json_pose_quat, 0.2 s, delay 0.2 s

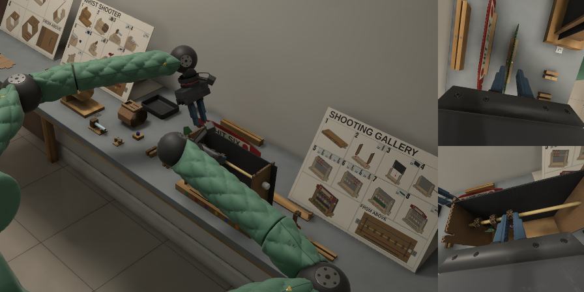R 790 -42 167, 83 -5 -56, -5 -100 0, 11. L 973 188 103, -2 -37 -93, -100 5 0, 24. Base. Camera -215 -821 1124, 64 50 -58, 64 -77 4
{"right": {"position": [0.790, -0.042, 0.167], "rotation": [0.014, 0.883, -0.023, 0.468], "gripper": 0.011}, "left": {"position": [0.973, 0.188, 0.103], "rotation": [0.138, 0.675, -0.713, 0.132], "gripper": 0.024}, "base": [0.000, 0.000, 0.000]}

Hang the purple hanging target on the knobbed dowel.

{"right": {"position": [0.792, -0.042, 0.160], "gripper": 0.022}, "left": {"rotation": [0.137, 0.675, -0.713, 0.131]}}
